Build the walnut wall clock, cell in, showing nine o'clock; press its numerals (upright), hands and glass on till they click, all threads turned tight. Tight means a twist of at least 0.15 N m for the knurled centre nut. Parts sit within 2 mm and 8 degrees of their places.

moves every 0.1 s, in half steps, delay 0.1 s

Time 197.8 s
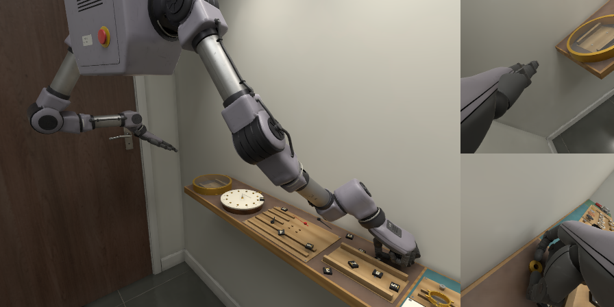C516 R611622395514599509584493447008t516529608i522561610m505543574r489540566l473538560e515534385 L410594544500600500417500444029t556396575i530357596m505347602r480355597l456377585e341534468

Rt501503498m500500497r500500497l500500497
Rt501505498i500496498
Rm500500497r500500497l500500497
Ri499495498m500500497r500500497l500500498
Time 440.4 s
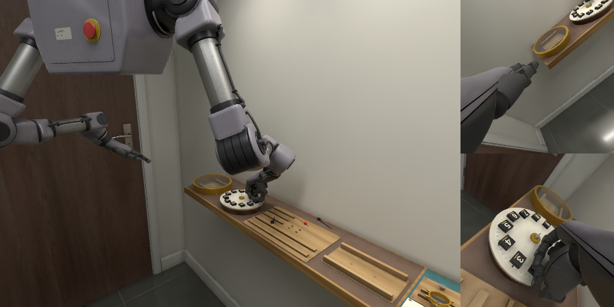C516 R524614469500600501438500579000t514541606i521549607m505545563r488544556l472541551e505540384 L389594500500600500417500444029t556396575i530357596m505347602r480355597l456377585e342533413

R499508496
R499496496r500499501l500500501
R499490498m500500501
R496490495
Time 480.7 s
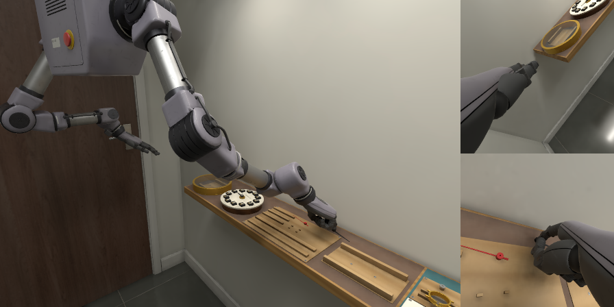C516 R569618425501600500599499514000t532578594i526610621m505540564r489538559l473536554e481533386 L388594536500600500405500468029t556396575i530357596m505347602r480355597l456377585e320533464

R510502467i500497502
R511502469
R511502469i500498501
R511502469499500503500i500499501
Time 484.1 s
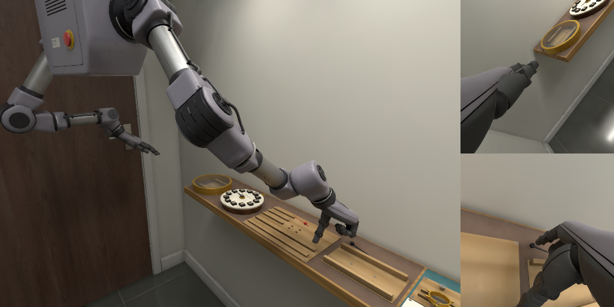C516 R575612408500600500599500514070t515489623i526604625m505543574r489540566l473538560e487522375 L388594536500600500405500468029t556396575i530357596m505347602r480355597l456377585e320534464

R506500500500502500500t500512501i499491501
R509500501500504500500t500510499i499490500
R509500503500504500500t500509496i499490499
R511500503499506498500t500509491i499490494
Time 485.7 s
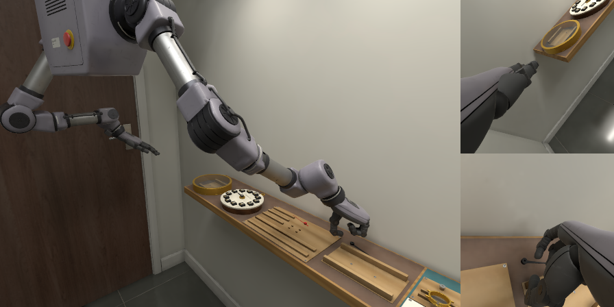C516 R586613411503600501599497490014t516525608i522564610m505544574r489540566l473537560e491529388 L388594536500600500405500468029t556396575i530357596m505347602r480355597l456377585e320534464

R515506506500510500500t500504500
R515506506499508498500t500500499i500498500r500500499l500501500
R510508505499506498500t500499500i500500499
R508508504t500502500i500501500
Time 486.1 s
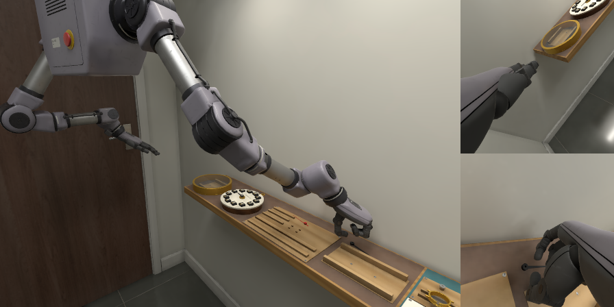C516 R589615412504600501599496484010t516527608i522562609m505543574r489540566l473538560e493531394 L388594536500600500405500468029t556396575i530357596m505347602r480355597l456377585e320534464

R509508503t500502500i500499499
R508508504t500501500i500500501r500500501
R506508504t500501500
R503506501
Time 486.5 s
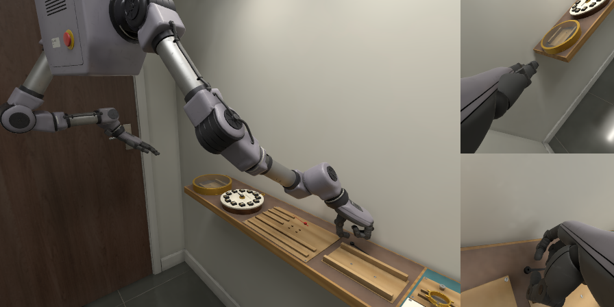C516 R590616412504600501599496483009t516529608i522562610m505543574r489540566l473538560e494532397 L388594536500600500405500468029t556396575i530357596m505347602r480355597l456377585e320534464

R503506501
R503506501
hold
hold
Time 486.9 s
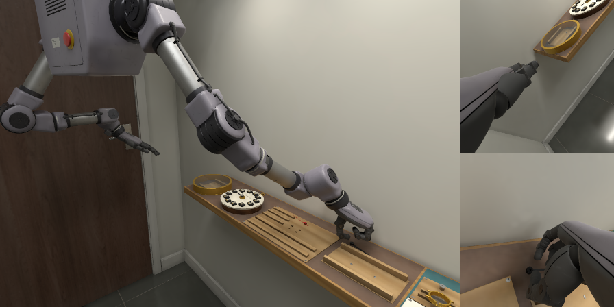C516 R591618413504600501599496483008t516530608i522563610m505543574r489540566l473538560e494532399 L387594536500600500405500468029t556396575i530357596m505347602r480355597l456377585e320534464

R502500499
hold
hold
hold
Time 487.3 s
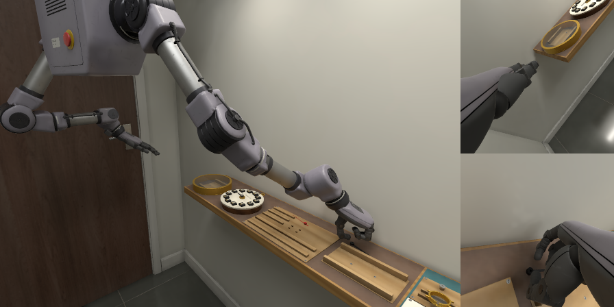C516 R591618413504600501599496483008t516530608i522563610m505543574r489540566l473538560e495532400 L388594536500600500405500468029t556396575i530357596m505347602r480355597l456377585e320534464

R500502500503500501500
R500506500503498501500
R500508500
R500512500
R500512500
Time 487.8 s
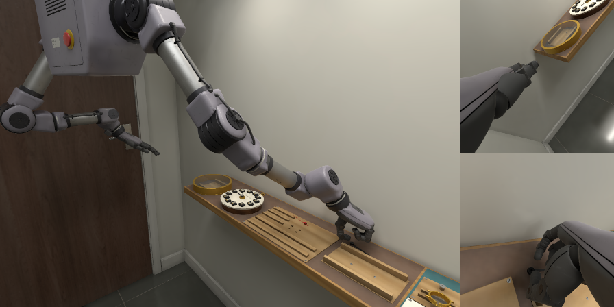C516 R591619413503600502599497484008t516530608i522563610m505543574r489540566l473538560e495533401 L388594536500600500405500468029t556396575i530357596m505347602r480355597l456377585e320534464

R500512500
R500512500
R498510501
R500508500
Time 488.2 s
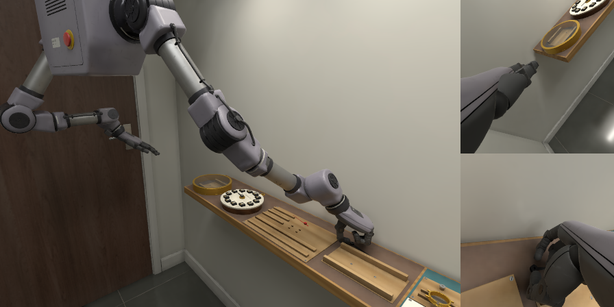C516 R591621413503600502599497484008t516530608i522563610m505543574r489540566l473538560e496533404 L388594536500600500405500468029t556396575i530357596m505347602r480355597l456377585e320534464

hold
hold
hold
Rt500501500i500497499
Rt500504500i500494499
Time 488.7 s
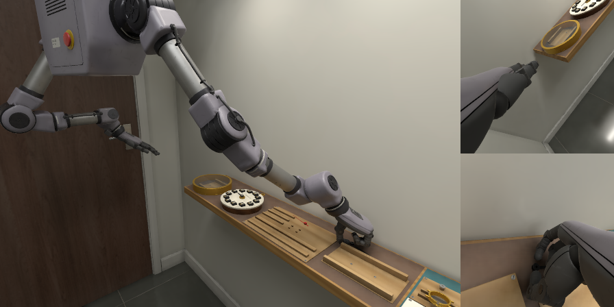C516 R591622413503600502599497484008t516530608i522563610m505543574r489540566l473538560e496533405 L388594536500600500405500468029t556396575i530357596m505347602r480355597l456377585e320534464

hold
Rt500504500i500495500
Ri500496500
Rt500503500i500498500
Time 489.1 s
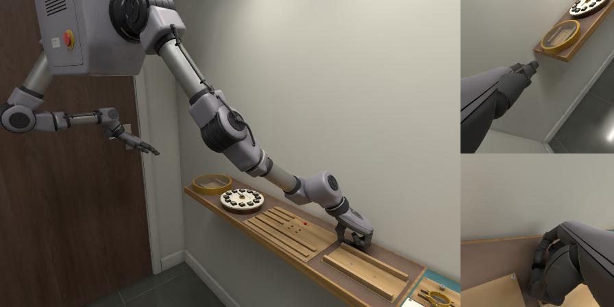C516 R591622413503600502599497484001t516534608i522556610m505543574r489540566l473538560e496533405 L388594536500600500405500468029t556396575i530357596m505347602r480355597l456377585e320534464

Rt500500499i500499499r500500499
Rt501502498i500497498m500500497r500500497l500500498
Rt501503498i500495497
Rt501504498m500500497r500500497l500500497
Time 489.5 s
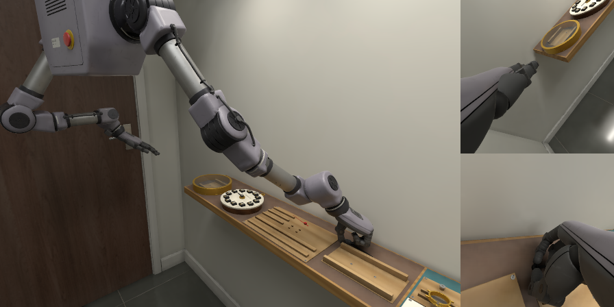C516 R591622413503600502599497484000t516534608i522555609m505543572r489540565l473538559e496533405 L388594536500600500405500468029t556396575i530357596m505347602r480355597l456377585e320534464

Rt501505499i500495498m500500497r500500497
Rm500500497r500500497l500500498
Rm500500497r500500497l500500498
R500498500t501506498i500495497m500500497r500500497l500500498
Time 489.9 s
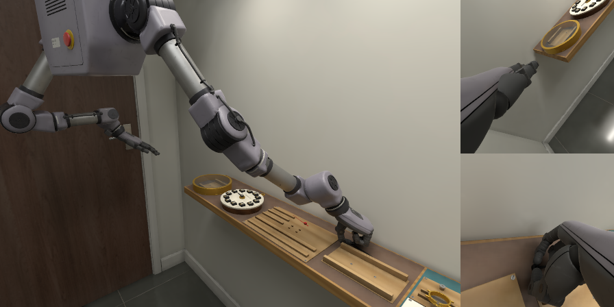C516 R591622413503600502599497484000t516534608i522555609m505543568r489540560l473538555e496533405 L388594536500600500405500468029t556396575i530357596m505347602r480355597l456377585e320534464

R500490500
R496478501m500500497r500501497l500501498
R477466507500498500500
R453462517501490502500
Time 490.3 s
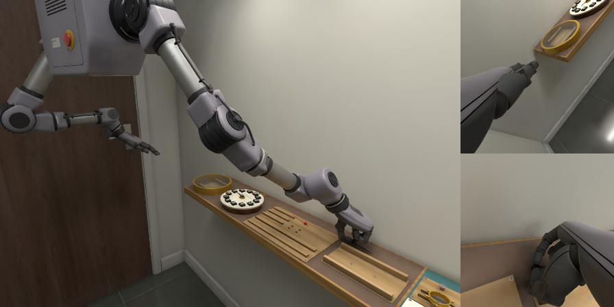C516 R591619413504600502599497484000t516534608i522555609m505544565r488541557l473539553e495533402 L388594536500600500405500468029t556396575i530357596m505347602r480355597l456377585e320534464

R426470543501476502500i500494497m500501498r500501499l500501498
R409480570500462500500
R400488586502448499500
R396490589502438499500
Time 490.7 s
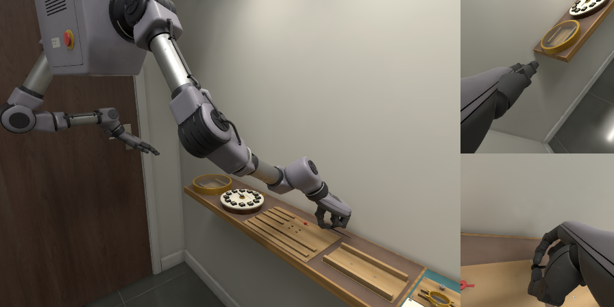C516 R572613425503600502600497509000t516534608i522555610m505544563r488542556l472540551e483531383 L387594536500600500405500468029t556396575i530357596m505347602r480355597l456377585e320534464

R398492588501432502500
R400492592501428502500
R403492591502426499500
R401492589502422499500
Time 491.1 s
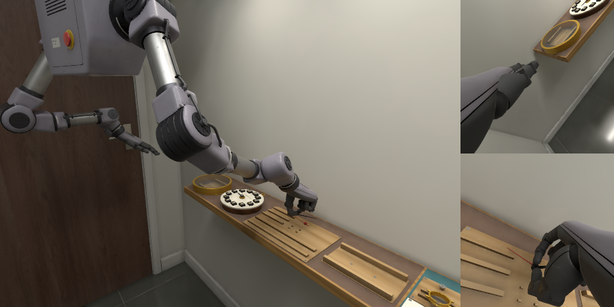C516 R554611441502600503587497550000t516534608i522555610m505545563r488542556l472540551e476531379 L388594536500600500405500468029t556396575i530357596m505347602r480355597l456377585e320534464

R400492587503424501500
R400490592503426501500
R402490591502432499500
R403490591502436499500
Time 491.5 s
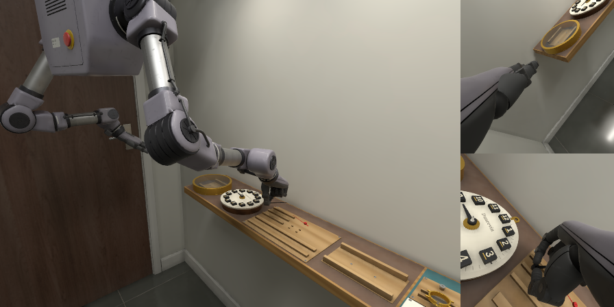C516 R530609461501600504545496589000t516534608i522555610m505545563r488542556l472540551e468535382 L388594536500600500405500468029t556396575i530357596m505347602r480355597l456377585e320534464

R413492581501448502500
R424494571501460502500
R445496552501474502500
R464496537503484501500
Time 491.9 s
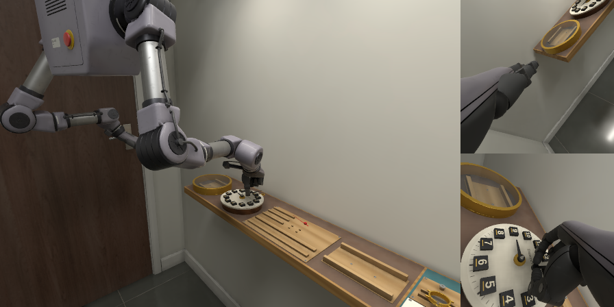C516 R515608474500600504519496598000t516534608i522555610m505545563r488542556l472540551e462540389 L388594536500600500405500468029t556396575i530357596m505347602r480355597l456377585e320534464

R481498519
hold
hold
hold
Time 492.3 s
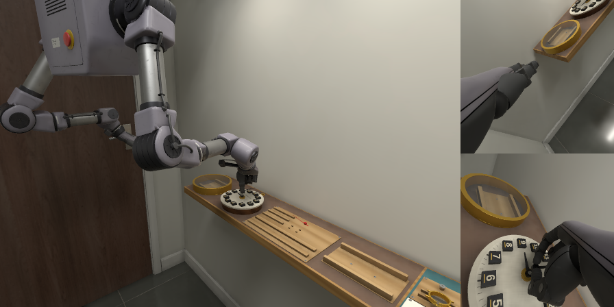C516 R512608478499600505514496599000t516534608i522555610m505545563r488542556l472540551e458543393 L387594536500600500405500468029t556396575i530357596m505347602r480355597l456377585e320534464

hold
R502504499500498500500
R502506499
R502506499
R500506500
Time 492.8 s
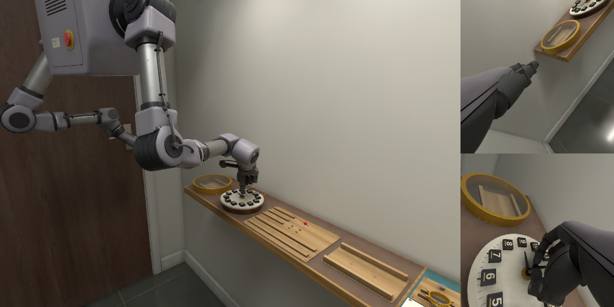C516 R512608478499600505513496599000t516534608i522555610m505545563r488542556l472540551e459543393 L388594536500600500405500468029t556396575i530357596m505347602r480355597l456377585e320534464

R500508500
R500508500
R500506500
R500506500
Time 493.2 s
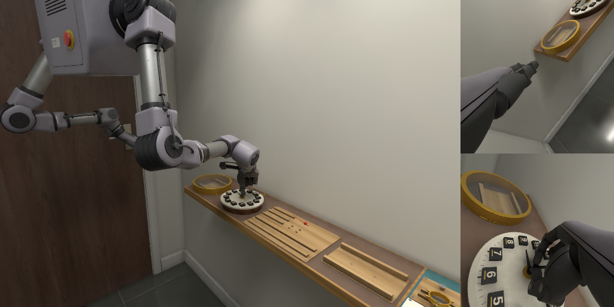C516 R512610478499600505513495599000t516534608i522555610m505545563r488542556l472540551e459543394 L388594536500600500405500468029t556396575i530357596m505347602r480355597l456377585e320534464

R500508500
hold
R500504500
hold
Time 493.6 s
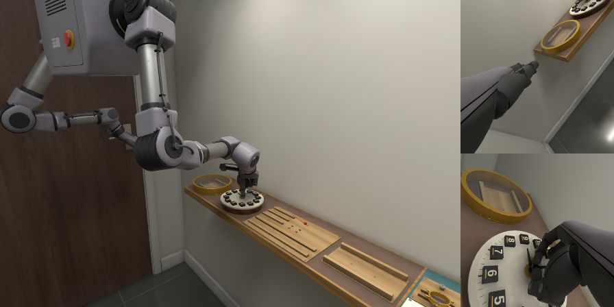C516 R512611478499600505513495599000t516534608i522555610m505545563r488542556l472540551e458543394 L388594536500600500405500468029t556396575i530357596m505347602r480355597l456377585e320534464

hold
Rt500505498r500501500l500501500
Rt500502499i500497498
Rt501500500i500501500r500499500l500499500
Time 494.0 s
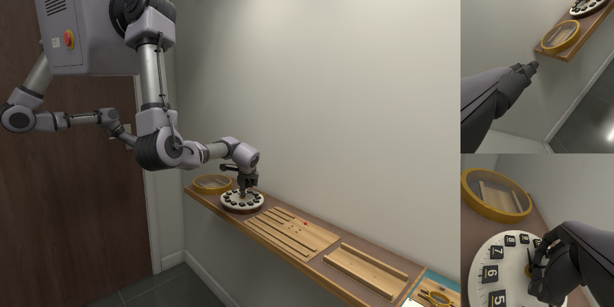C516 R512611478499600505513495599000t515534608i522555610m505545563r488542556l472540551e458543394 L388594536500600500405500468029t556396575i530357596m505347602r480355597l456377585e320534464

R500498500t500499500r500499500l500499500
hold
Rt500498500i500501500
Rt500496500i500505500m500499504r500499503l500499503
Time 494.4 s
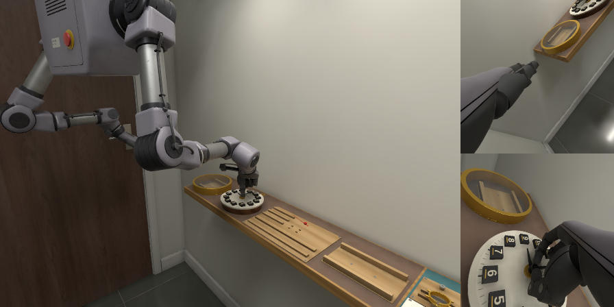C516 R512611478499600505513495599002t515534608i522556610m505545563r488542556l472539551e458543394 L388594536500600500405500468029t556396575i530357596m505347602r480355597l456377585e320534464

Ri500506500m500500506r500499505l500499504
Rt500499500m500500506r500498506l500499505
Rm500500506r500499506l500499505
Rm500499505r500500505
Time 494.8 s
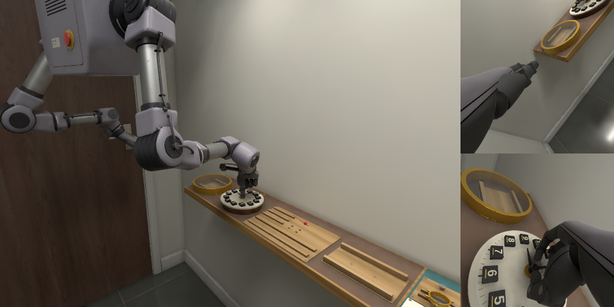C516 R512611478499600505513496599008t515530608i522561610m505544568r489540561l473538555e458543394 L388594536500600500405500468029t556396575i530357596m505347602r480355597l456377585e320534464

R500498500l500500503
R497494499497500499500m500500502
R497490499496500499500l500500501
R497490499496500499500
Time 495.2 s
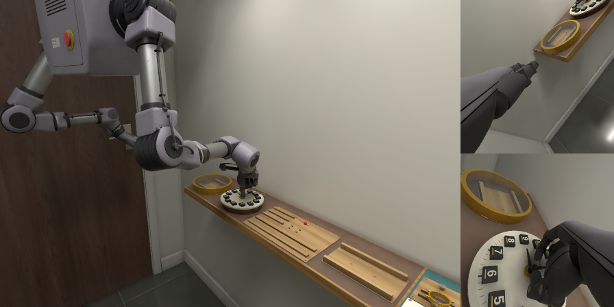C516 R512610477499600504513496599007t515531608i522562610m505543574r489540566l473538560e458543394 L388594536500600500405500468029t556396575i530357596m505347602r480355597l456377585e320534464

R500490500496500499500
R500490500496500499500
R500492500
hold
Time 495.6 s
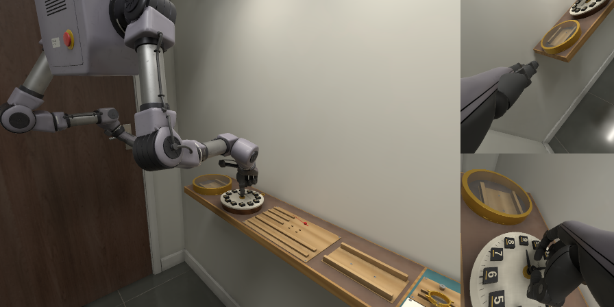C516 R512608477500600501513499599007t515531608i522562610m505543574r489540566l473538560e458543394 L387594536500600500405500468029t556396575i530357596m505347602r480355597l456377585e320534464

hold
hold
R504482494500502500500
R508468487500508500500
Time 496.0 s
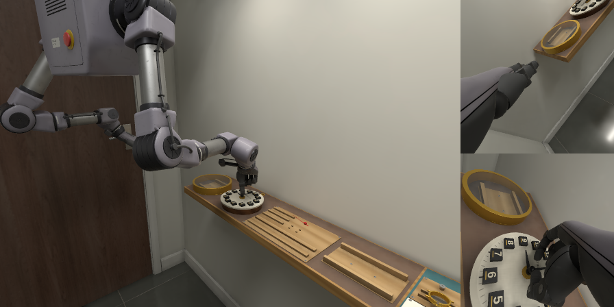C516 R512607477500600501514499599007t516531608i522562610m505544574r489540566l473538560e458543393 L387594536500600500405500468029t556396575i530357596m505347602r480355597l456377585e320534464

R511468484498530501500
R510480484498556501500
R506488487500574500500
R504492488499580498500
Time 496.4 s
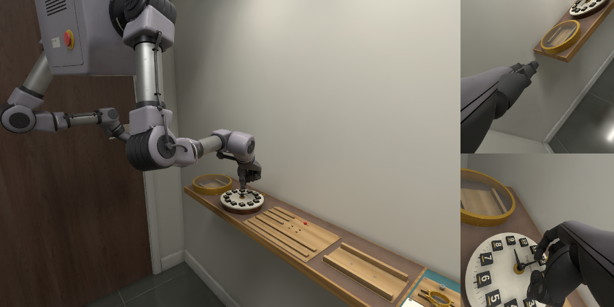C516 R514602474499600500539500592007t515531608i522562610m505544574r489540566l473538560e455542391 L388594536500600500405500468029t556396575i530357596m505347602r480355597l456377585e320534464

R506492487499582498500
R507494489499580498500
R507494489499582498500
R506494492499582498500
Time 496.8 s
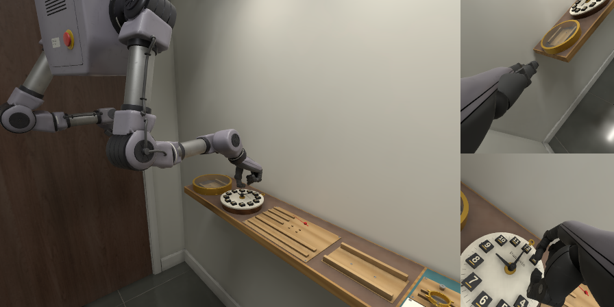C516 R516600471500600500583500556007t515531608i522562610m505543574r489540566l473538560e441544398 L388594536500600500405500468029t556396575i530357596m505347602r480355597l456377585e320534464

R507494489500582500500
R507494489500580500500
R507494489497580499500
R507494489497580499500
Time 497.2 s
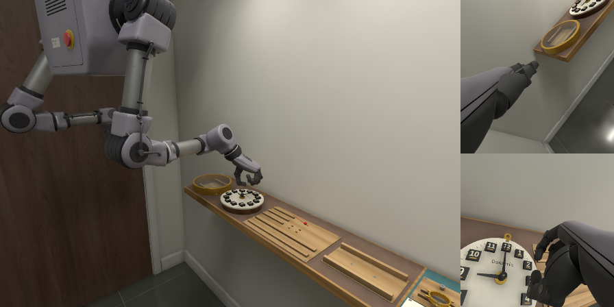C516 R517599469500600501600500501007t515531608i522562610m505544574r489540566l473538560e434547410 L388594536500600500405500468029t556396575i530357596m505347602r480355597l456377585e320534464

R507494489498572501500
R508494487498564501500
R507496489498548501500
R504496492498532501500
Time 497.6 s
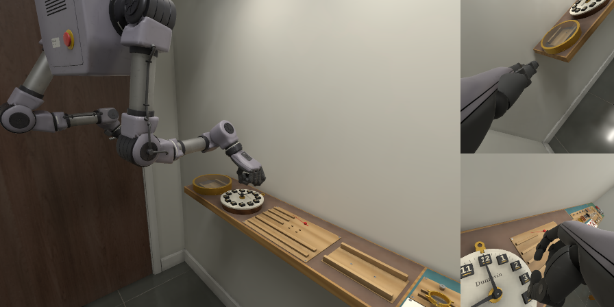C516 R519597466500600500587500451007t515531608i522562610m505543574r489540566l473538560e437549422 L388594536500600500405500468029t556396575i530357596m505347602r480355597l456377585e320533464

R503498495500518500500
hold
hold
hold
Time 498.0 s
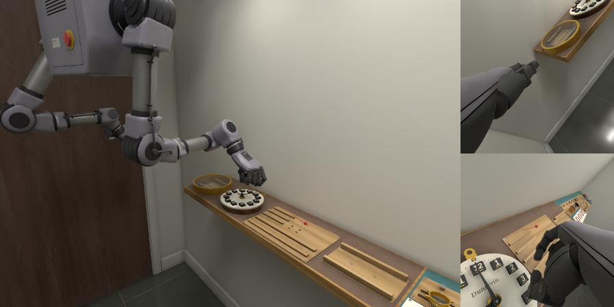C516 R519597465500600500583500444007t515531608i522562610m505544574r489540566l473538560e439549423 L388594536500600500405500468029t556396575i530357596m505347602r480355597l456377585e320534464

B501504500
B504515500
B507528501
B508534501
B507528501
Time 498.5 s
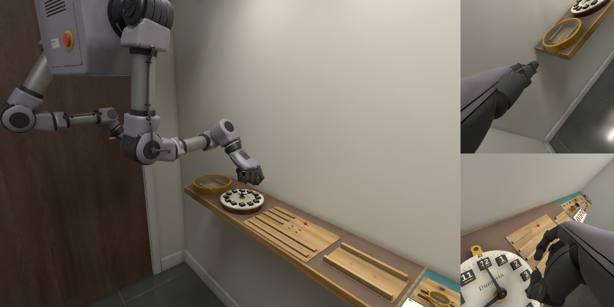C516 R514597472500600500583500444007t516531608i522562610m505544574r489540566l473538560e433549430 L383594542500600500405500468029t556396575i530357596m505347602r480355597l456377585e314534471

B504514500
hold
hold
hold
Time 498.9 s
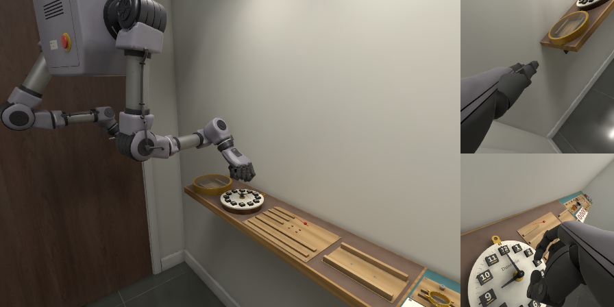C516 R511597476500600500583500444007t516531608i522562610m505544574r489540566l473538560e430549433 L379594546500600500405500468029t556396575i530357596m505347602r480355597l456377585e311534474

hold
hold
R500504500
R500522500
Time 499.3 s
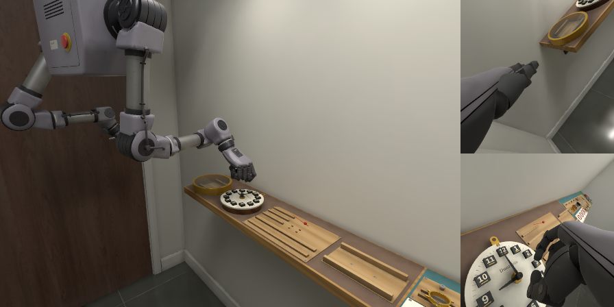C516 R511597476500600500583500444007t516531608i522562610m505544574r489540566l473538560e431549433 L379594546500600500405500468029t556396575i530357596m505347602r480355597l456377585e312534474

R500542500
R499550498
R498544501
R498526501
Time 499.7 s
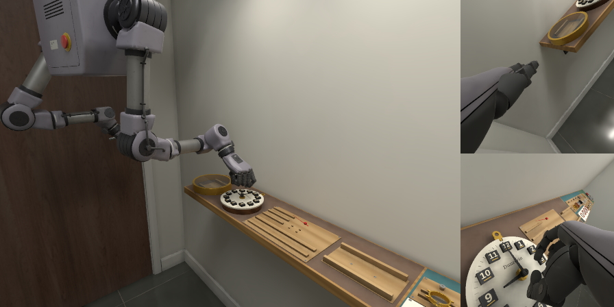C516 R511604476500600500583500444007t516531608i522562610m505544574r489540566l473538560e431549433 L379594546500600500405500468029t556396575i530357596m505347602r480355597l456377585e312534474

R500510500
hold
hold
R501502502t500502500i500498500
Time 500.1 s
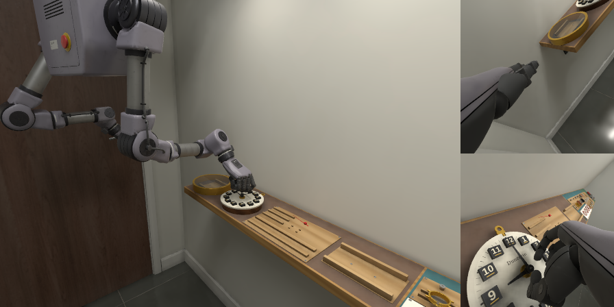C516 R511608476500600500583500444007t516531608i522562610m505544574r489540566l473538560e431549433 L379594546500600500405500468029t556396575i530357596m505347602r480355597l456377585e312534474

R501506502t500505500i500495500
R501510502
R500512500i500495500
Rt500502500
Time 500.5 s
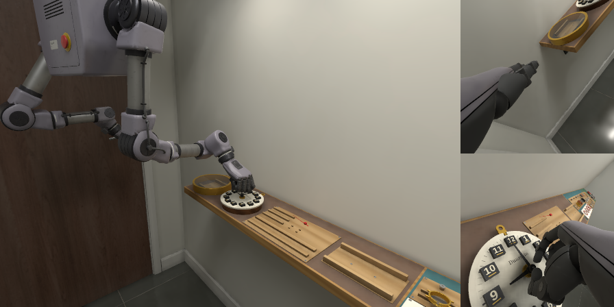C516 R511610476500600500583500444000t516535608i522557610m505544574r489540566l473538560e432549434 L379594546500600500405500468029t556396575i530357596m505347602r480355597l456377585e312534474

Rt500502500
Rt500500499i500498499
Rt501503498i500496497m500500498r500500498l500500498
R500502500t500499500i500500499m500500501r500500501l500499500
Rt500502500i500499500m500499500r500499500l500500499
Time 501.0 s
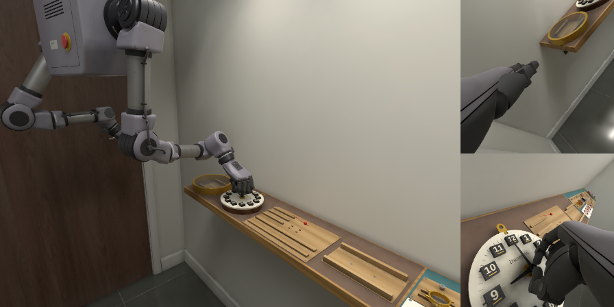C516 R511610476500600500583500444000t516537607i521553609m505544573r489540565l473538559e432549433 L379594546500600500405500468029t556396575i530357596m505347602r480355597l456377585e312534474

R500502500t500503499i500498499m500500498r500500498l500501498
R500502500t501505498i500496498m500500497l500500497
Rt499499501i500502501m500500501r500500501l500500501
R500502500t499498502i500504502m500500503
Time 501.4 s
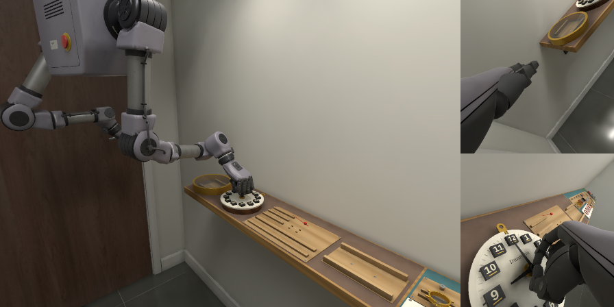C516 R511610476500600500583500444000t516540607i521552608m505543571r489540563l473538557e432549433 L379594546500600500405500468029t556396575i530357596m505347602r480355597l456377585e312534474

hold
Rt500499501i500501501l500500501
R500500500500502500500
R498502501500506500500
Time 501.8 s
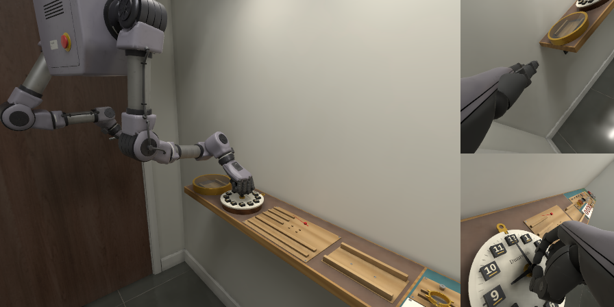C516 R511610476500600500583500444000t515539608i522555609m505543574r489540566l473538559e432549434 L379594546500600500405500468029t556396575i530357596m505347602r480355597l456377585e311534474

R498502501500512500500
R498502501500516500500
R498502501500514500500t500499501
R500502500500508500500
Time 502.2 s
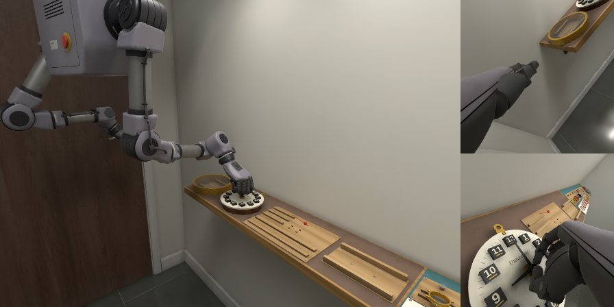C516 R511610476500600500579500438000t515539608i522555610m505543574r489540566l473538559e433549435 L379594546500600500405500468029t556396575i530357596m505347602r480355597l456377585e312534474

hold
hold
R500504500t500498501
R500506500
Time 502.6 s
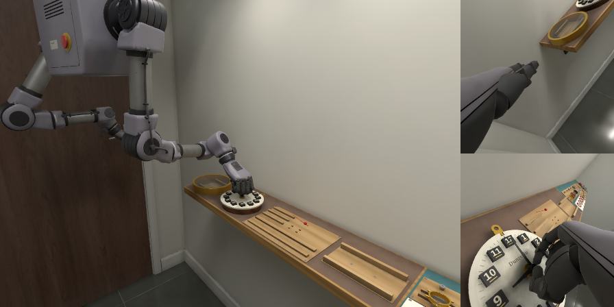C516 R511610476500600500576500436000t515539608i522555610m505543574r489540566l473538559e433549436 L379594546500600500405500468029t556396575i530357596m505347602r480355597l456377585e312534474

hold
R498506501
hold
Rt500498502
Ri500501501
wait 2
R498506501499498503500t500498503
R498506501499496503500
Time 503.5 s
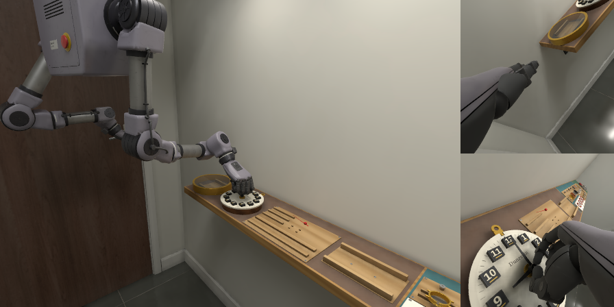C516 R511611476501600500577500436000t515538608i522555609m505543574r489540566l473538559e433549436 L379594546500600500405500468029t556396575i530357596m505347602r480355597l456377585e312534474

R498508501500496500500
R497510499i500501501
hold
R500510500
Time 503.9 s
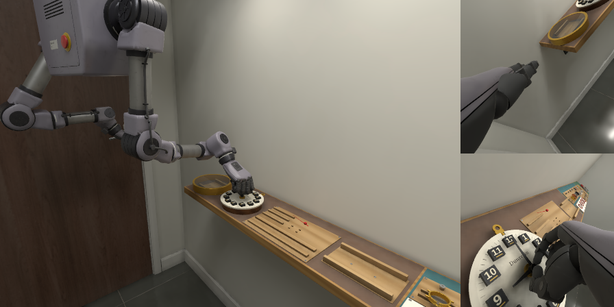C516 R511611476501600500578500437000t515539608i522555609m505543574r489540566l473538559e433549436 L379594546500600500405500468029t556396575i530357596m505347602r480355597l456377585e312534474

hold
Rt501497503
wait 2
R498504501t501496503
R498500501
R498496501t501496503
R499492503
